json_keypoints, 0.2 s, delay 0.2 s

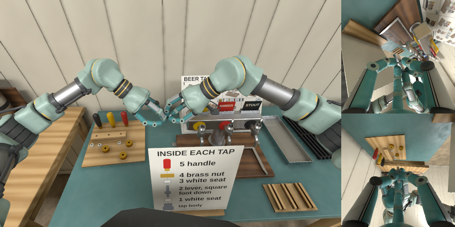R 513 68 292, 2 68 -73, -92 29 25, 3, tips 0 -7 147, 8 5 147, -10 6 146. L 509 100 270, 0 -71 -70, 100 1 -1, 10, tips 0 17 146, 11 -6 146, -8 -6 146. Base. Head 8 42. Camera 110 13 668, 73 10 -67, 14 -99 0
{"right": {"points": [510.9, -14.0, 379.3, 523.7, 64.7, 288.9, 502.7, 71.2, 294.5], "thumb": [0.0, -6.7, 146.9], "index": [8.3, 5.1, 146.5], "middle": [-9.8, 6.0, 146.5]}, "left": {"points": [509.3, 185.4, 354.7, 524.5, 100.3, 270.0, 494.1, 100.0, 270.4], "thumb": [0.0, 17.0, 146.3], "index": [10.9, -5.9, 145.8], "middle": [-8.0, -6.3, 145.5]}, "base": [0.0, 0.0, 0.000], "head": [0.140, 0.732]}

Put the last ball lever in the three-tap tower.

{"right": {"points": [510.8, -13.9, 379.3, 522.3, 65.2, 289.2, 503.8, 70.9, 294.2], "thumb": [0.0, 1.2, 142.9], "index": [-1.7, -0.8, 140.5], "middle": [0.2, -0.1, 140.5]}, "left": {"points": [509.5, 185.3, 354.8, 530.1, 100.4, 270.0, 488.9, 99.9, 270.4], "thumb": [0.0, 23.9, 146.5], "index": [17.7, -9.9, 145.8], "middle": [-16.3, -10.2, 145.6]}, "head": [0.143, 0.732]}
